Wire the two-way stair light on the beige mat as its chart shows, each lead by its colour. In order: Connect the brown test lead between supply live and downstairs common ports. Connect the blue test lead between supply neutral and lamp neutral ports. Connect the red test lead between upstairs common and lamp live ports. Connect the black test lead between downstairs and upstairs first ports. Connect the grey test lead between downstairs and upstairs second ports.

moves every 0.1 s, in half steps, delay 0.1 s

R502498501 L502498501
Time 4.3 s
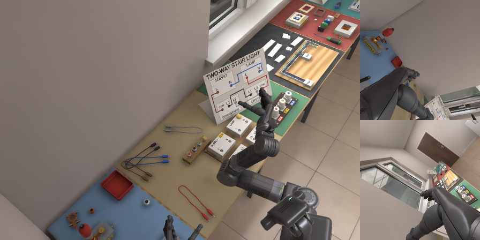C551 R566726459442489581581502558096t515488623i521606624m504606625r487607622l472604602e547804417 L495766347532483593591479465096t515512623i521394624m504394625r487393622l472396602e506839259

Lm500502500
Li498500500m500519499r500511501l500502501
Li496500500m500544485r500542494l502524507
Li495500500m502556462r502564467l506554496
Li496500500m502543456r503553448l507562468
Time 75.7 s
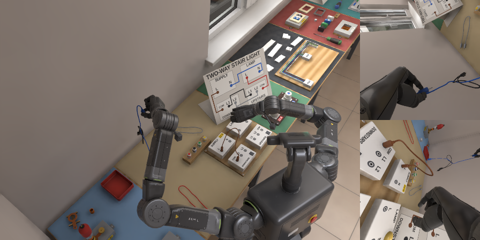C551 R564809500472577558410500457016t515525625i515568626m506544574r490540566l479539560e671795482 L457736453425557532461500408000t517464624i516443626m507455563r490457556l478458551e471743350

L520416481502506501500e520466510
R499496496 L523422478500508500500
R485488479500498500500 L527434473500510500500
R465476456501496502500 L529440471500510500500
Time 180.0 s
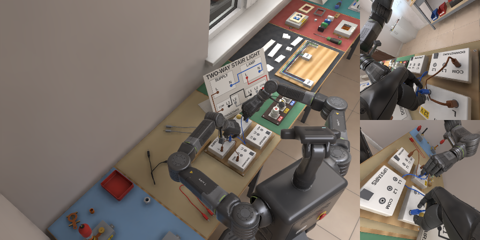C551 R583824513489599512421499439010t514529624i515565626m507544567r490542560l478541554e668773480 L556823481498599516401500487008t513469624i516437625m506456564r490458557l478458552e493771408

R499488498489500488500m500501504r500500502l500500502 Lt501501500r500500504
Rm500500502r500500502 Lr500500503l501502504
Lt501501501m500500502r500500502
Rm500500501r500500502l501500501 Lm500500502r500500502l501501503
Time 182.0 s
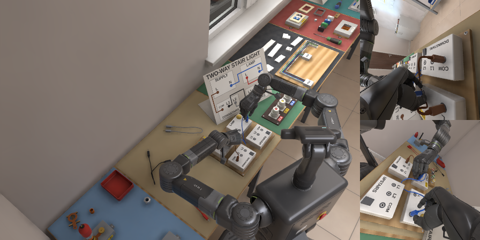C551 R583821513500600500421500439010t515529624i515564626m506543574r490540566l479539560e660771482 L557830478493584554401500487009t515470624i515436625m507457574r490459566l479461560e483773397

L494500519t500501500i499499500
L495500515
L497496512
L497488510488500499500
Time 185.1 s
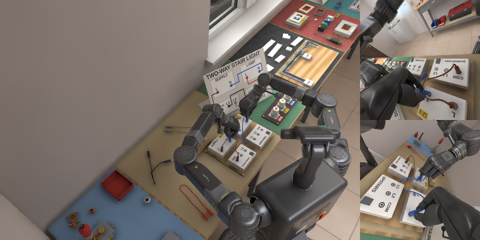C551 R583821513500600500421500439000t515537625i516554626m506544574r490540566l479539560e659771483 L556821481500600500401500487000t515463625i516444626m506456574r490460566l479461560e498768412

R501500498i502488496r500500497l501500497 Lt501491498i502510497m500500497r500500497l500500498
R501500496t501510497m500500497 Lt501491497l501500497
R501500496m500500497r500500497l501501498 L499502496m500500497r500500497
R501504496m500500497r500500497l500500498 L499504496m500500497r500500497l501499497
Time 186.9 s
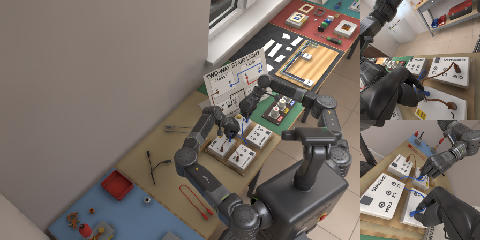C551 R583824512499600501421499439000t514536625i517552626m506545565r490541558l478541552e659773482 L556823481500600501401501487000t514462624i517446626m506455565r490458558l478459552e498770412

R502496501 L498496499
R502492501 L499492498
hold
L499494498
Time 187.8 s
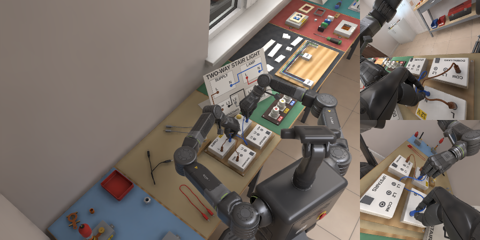C551 R583823513500600500421500439000t514536625i517553626m506545565r490541558l478541552e660771482 L556822481500600500401500487000t514462625i517445626m506456566r490458559l478459554e498769412

Rt501496499i499509500m500500506r500499506l500499504 Lt501507499i499493499m500500506r500502504l501502503
Rt501493499i499511499m500500506r500500505l501498506 Lt501508499i499491499m500500502r500502504l501502504
Rt501492500i499511499m500500506r500500503 Lt500508500i498491500m500500502
Rt500495500i499509499m500499504r500500502 Lt500504500i499495500m500500502r500500502l500501502
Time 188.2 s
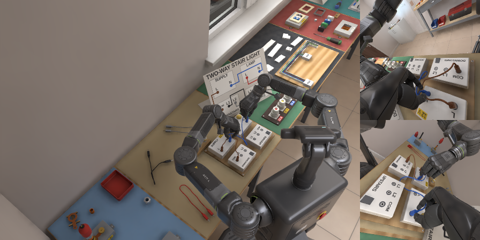C551 R583822513500600500421500439005t515532624i516561625m506544571r490541563l479539557e660771482 L556822481500600500401500487006t515468624i516439625m506456571r490461563l479461557e498769412

Ri499506499r500500502l500500502 Lr500500502l500500502
Rr500500502 Lm500500502
R503486488i499502500 L500486487r500499501
R512462474r500499501 L498462472e481476488
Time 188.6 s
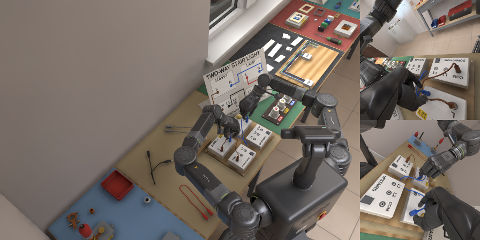C551 R583823513500600500421500439011t515529624i515567624m506543574r490541565l478539560e660771483 L556822481500600500401500487010t515471624i515436625m506456574r490461566l478461559e498769412

R519432451i499500501 L480432454504500501500e456458466
R520406425499500498500i500498501 L452408436508500500500e434450443
R516396403495500496500i500497501 L419402428516502501500e418454417
R505396391492500493500 L395410433525502501500e417462400
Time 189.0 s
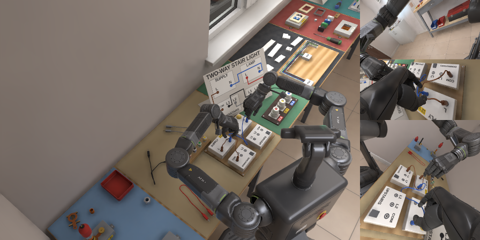C551 R587809503500600500421500439012t515529624i515567625m506543574r490540566l478539560e667767481 L551809472499600504401500487010t515471624i515435625m506456574r490460566l478461559e490762405

R495404384490500493500i500498500 L378422441530502503500
R483414380488500492500 L371432449534502504500
R472424375488500492500e489464503 L366440452536502504500
R461432370486500490500 L363444455538502505500
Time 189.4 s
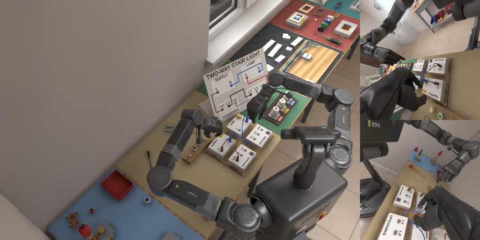C551 R585791480505600494421500439011t515529624i515565626m506543574r490540566l478539560e672760479 L527794462498597525401501488010t515471624i515435625m506456574r490460566l478461559e474757384

R452444367486500490500 L363446455538502505500e462506380
R444456366484500489500 L363450457538502505500e474510392
R434468370484502491500 L362450459536502504500e483508403
R427480372484502489500 L359450460534502504500e490508420
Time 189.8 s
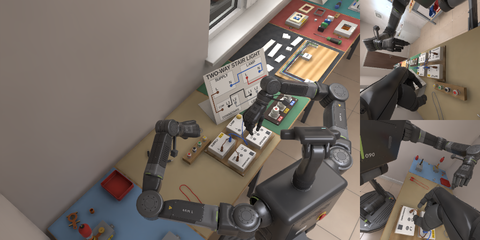C551 R576781455512598485421500439011t515529624i515565626m506543574r490540566l478539560e664754482 L500784455495587550401501490010t515471624i515435625m506456574r490460566l478461559e466759361

R422496377484502489500 L374454467528502504500e496504443
R415508379484500489500 L400462472520502504500
R409522383484500491500 L436476483
R407536391486500492500e370504489 L471490491504500501500
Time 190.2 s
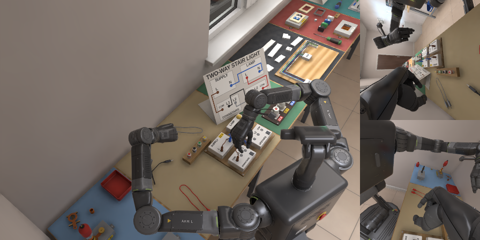C551 R560781430520595475421501439011t515529624i515565626m506543574r490540566l478539560e644749484 L477775449495577564400500491010t515471624i515435625m506456574r490460566l478461559e465760348

R405546399486502492500e371510478 L496496499
R403556406486502492500e373524471
R402568415486502492500e379542464
R402582423488502492500e382554455 L504498499
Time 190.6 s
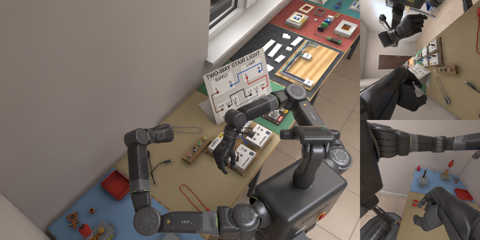C551 R541790410526590466421501439011t515529624i515565626m506543574r490540566l478539560e618751480 L475775449495576564400500491010t515471624i515435625m506456574r490460566l478461559e465760347

R403590432490502493500e391564447
R407598441489502495500e403574442
R413608449489502495500e414584437
R421618456491502495500e429604431
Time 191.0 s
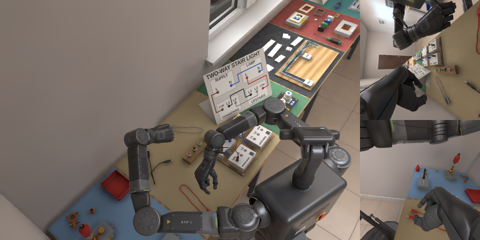C551 R523808397532586459420501440011t515529624i515565626m506543574r490540566l478539560e597763470 L475775449494576564400500491010t515471624i515435625m506456574r490460566l478461559e465760348

R440614463e447598434
R465596471498500499500e470582447
R486564483499500502500e487554467
R498532493e496532484
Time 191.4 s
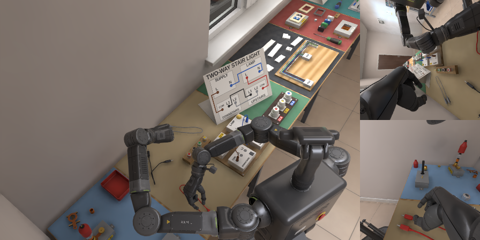C551 R512827389534583456420501440011t515529624i515565626m506543574r490540566l478539560e586780458 L475775449494576564400500491010t515471624i515435625m506456574r490460566l478461559e465760348

hold
hold
hold
hold
hold
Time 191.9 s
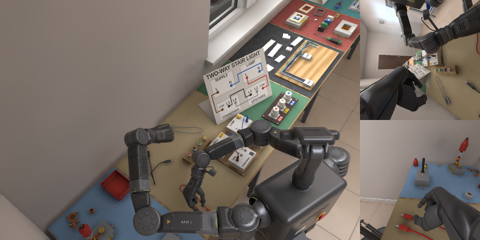C551 R512830389533583456420500440011t515529624i515565626m506543574r490540566l478539560e585784457 L475775449494576564400500491010t515471624i515435625m506456574r490460566l478461559e465760348

R506500502
L506496502
R506500502
hold
hold
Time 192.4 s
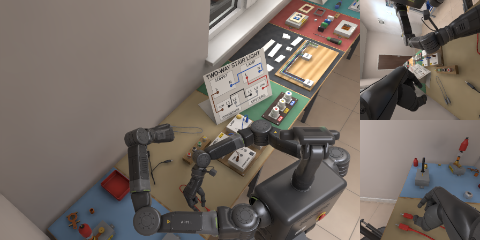C551 R512830389533583456420500440011t515529624i515565626m506543574r490540566l478539560e586784457 L475775449494576564400500491010t515471624i515435625m506456574r490460566l478461559e465760348

hold
R511514493500496500500
R519530485498494499500
R523542478498492499500
R521542477498494499500e505544483
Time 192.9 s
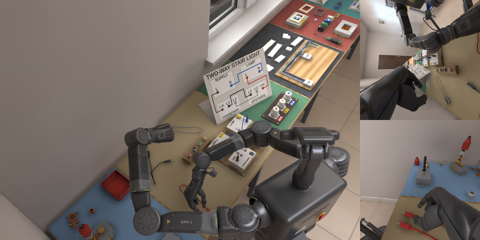C551 R514833388534583456421500438011t515529624i515565626m506543574r490540566l478539560e586786456 L475775449494576564400500491010t515471624i515435625m506456574r490460566l478461559e465760348

R518534480e505540483
R515524486
R511514491
R508510494
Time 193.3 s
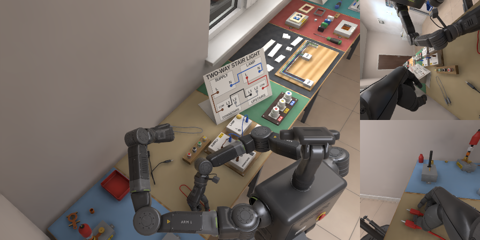C551 R517840385536583456423500436011t515529624i515565626m506543574r490540566l478539560e588793454 L475774449494576564400500491010t515471624i515435625m506456574r490460566l478461559e465760348

hold
hold
Rt500503501i501494500 Lt500504500i500496500
hold
Rt500504500i501494500
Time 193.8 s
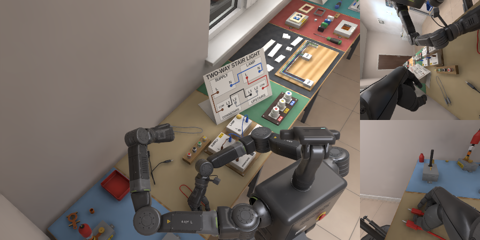C551 R517841384536583456423499436010t515529624i515564626m506543574r490540566l478539560e588794454 L475775449494576564400500491011t515471624i515435625m506456574r490460566l478461559e465760348

Rt499506500i501494500
Rt499506500i501494500
Ri500494500
Rt498505498i500495498
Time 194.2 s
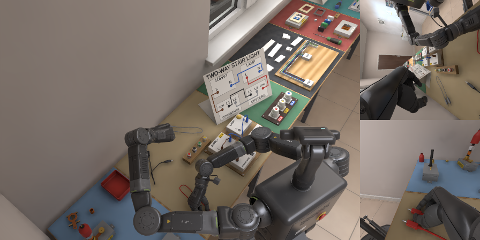C551 R517841384536583457423500436003t517532625i516557626m506543574r490540566l478539560e588794454 L476775449494576564400500491015t515475624i515432625m506456574r490460566l478461559e465760348

Rt499511496i501489496m500500498r500500498l501500498
Rt500518493i503484492m500500497r500500497l501500497
Rt500521492i503483492
R504486499i503482493m500500497r500500497l501500497
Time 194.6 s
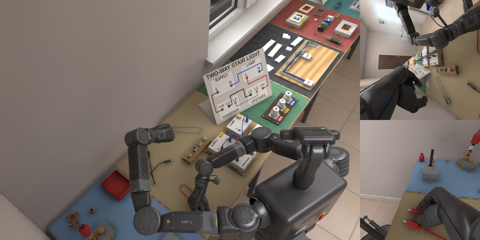C551 R517841384536583457423500436001t517533625i516555626m506543572r490540564l479539558e588794454 L475775449494576564400500491015t515475624i515432625m506456574r490460566l478461559e465760348

R506458500t500519493m500500497r500500497
R514422502502494509500t501516495i503484494m500500497l501500498
R528394504507484525500t501509498i502488496m500500497r500500497l500500498e513446541
R541388504510474543500t501508498i502490496m500500497l500500498e523440549 L510502486500504500500
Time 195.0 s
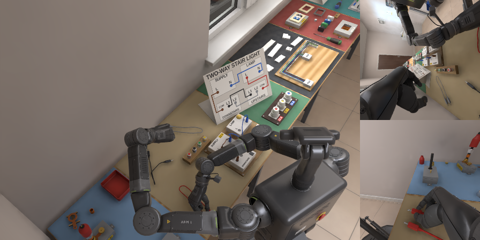C551 R518835384535583457424499436000t516535624i516556626m506543569r490540561l479539555e588791456 L475775449494576564400500491015t515475624i515432625m506456574r490460566l478461559e465760348

R546394505512468551500t501511497i502488496m500500497r500501497l500500498 L518512466500508500500
R548406506513464556500t501513496i502487495m500500497l500501498 L527528437500520500500
R549416504515462556500t501515495i502485494m500500497r500501498e534446541 L537542411502532501500e504514430
R546424505515464556500t502517494i503484493m500501498r500501499e534446539 L543548398502542499500e508512425
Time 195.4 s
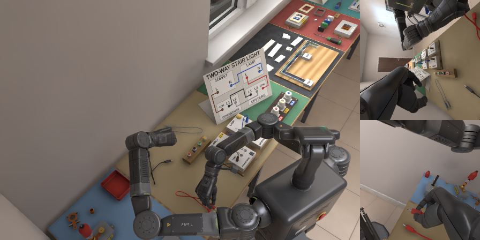C551 R525815386513594469441483421001t516534625i516556626m507544565r490540558l479539553e594781466 L478777443498576564400500497015t515475624i515432625m506456574r490460566l478461559e465761343

R546428505515464556500t502519494i503482493m500501498r500501499l500501499e538460534 L544550394501548498500
R546430507514464558500t502520493i503482492m500501499e538484526 L545550399501554498500
R548430508514464558500t502517495i503484494r499501499l500501499e541492525 L544548402501558498500
R548434508514464558500t502518494i503482493r499501499l500501499e541496523 L542548406501558498500
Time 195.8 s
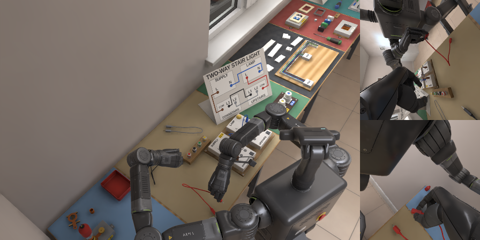C551 R533801387482596479471474408001t516535624i516556626m507545563r490542557l478541552e602772473 L487787423518575563404500527015t515475624i515432625m506456574r490460566l478461559e467763330

R547434510515464556500t502519493i503481492e540498520 L542548408501558498500
R549432510514462558500r500501499e542502519 L542550406502558499500
R551430511513462556500t502517494i503482493 L544550407502558499500
R553428512513464556500t502518493i503481492r500501500e536518511 L546552409500556500500
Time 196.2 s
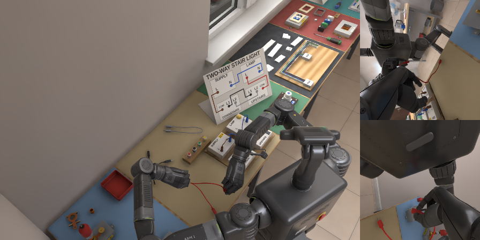C551 R540787389451585479504479402001t516535624i516556626m507545563r490542556l478542551e611772477 L495797405541574553421501561015t515475624i515432625m506456574r490460566l478461559e468764323

R555422512513466556500e533518510 L550556408500554500500
R552426513512470550500 L556562410500550500500
R545434511510476536500 L563568414501544498500
R531452507506484523500 L561566435500534500500
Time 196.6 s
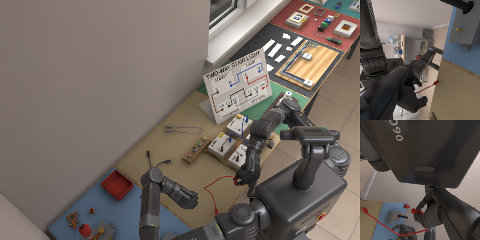C551 R550772391428564472532494405001t516535624i516556626m507545563r490543556l478542551e618775480 L505808386558573536447500585015t515475624i515432625m506456574r490460566l478461559e470765317

L555560462500520500500
Rt502516495i503484494 L539542487
R501498502500500500500t502510497i502489496 L521520500
R501498502t501508498i501490497
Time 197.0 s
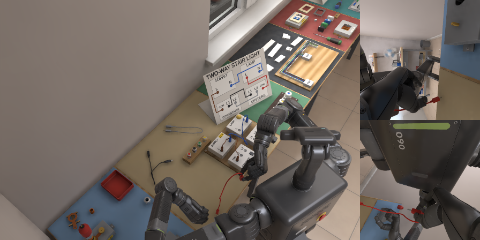C551 R553766392424557468539500408001t516535624i516556626m507545563r490543556l478542551e620774480 L516820377563573527462500592015t515475624i515432625m506456574r490460566l478461559e471766315

hold
hold
Rt501510497 L502498501
hold
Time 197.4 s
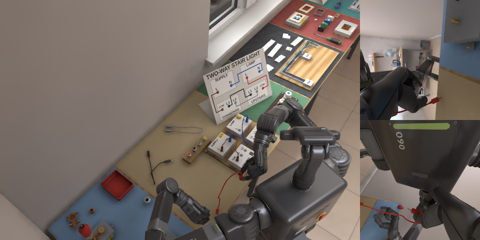C551 R553766392424557468539500408002t516533625i516556626m507545563r490543556l478542551e620774481 L517820377563573526461500592015t515475624i515432625m506456574r490460566l478461559e471766316

L501500502
hold
hold
hold
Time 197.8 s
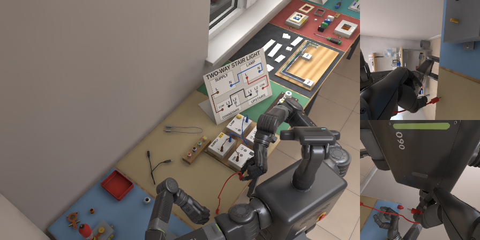C551 R553766392424557468539500408002t517534625i516556626m507545563r490543556l478542551e620774480 L517821377563573527461500592015t515475624i515432625m506456574r490460566l478461559e471767316

L519514506500482494500
L536532513499462489500
L547544516500454485500
L549544519500458487500
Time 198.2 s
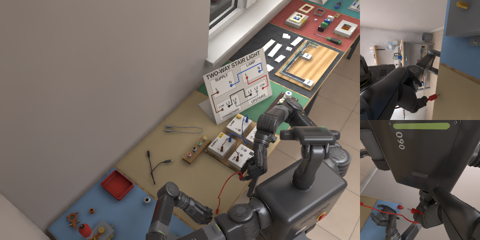C551 R553766392424557468539500408002t517534625i516556626m507545563r490543556l478542551e620774481 L521825379561570536448502585015t515475624i515432625m506456574r490460566l478461559e472766314

L546542522501466490500
L543540525500474494500
L533532522501484496500
L524522518
